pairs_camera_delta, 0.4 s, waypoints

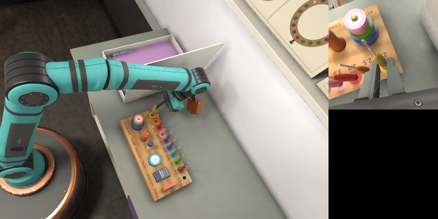R -34 -2 998, -72 48 51, -30 -87 40, 12. Camera 1743, 18 -46 -87

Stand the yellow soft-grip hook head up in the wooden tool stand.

position x=-2 y=+5 z=+10 grip=-3
